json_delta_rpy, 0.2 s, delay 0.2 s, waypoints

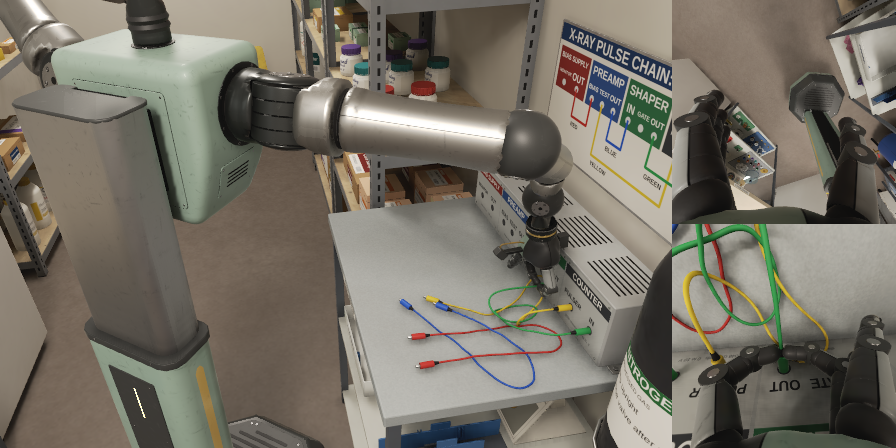R 415 -611 49, 11 -9 -99, 79 61 3, 2, tips 0 -13 129, 23 89 140, 0 6 130, -23 86 142. L 372 358 327, 0 0 -100, 0 -100 0, 126, tips 0 76 145, 23 -74 147, 0 -74 147, -23 -74 147. Camera -593 -688 819, 73 42 -54, 47 -88 -4

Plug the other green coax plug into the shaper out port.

{"right": {"position": {"x": -2.0, "y": 1.4, "z": -1.5}, "rotation": {"roll": 0.4, "pitch": 0.1, "yaw": -0.4}, "grip": 0.00, "thumb": {"thumb_x": 0.0, "thumb_y": 4.7, "thumb_z": -2.8}, "index": {"index_x": 0.0, "index_y": 0.4, "index_z": -0.1}, "middle": {"middle_x": 0.0, "middle_y": -5.1, "middle_z": -3.0}, "ring": {"ring_x": 0.0, "ring_y": 3.2, "ring_z": -2.2}}, "left": {"position": {"x": 0.5, "y": -1.2, "z": 0.2}}}
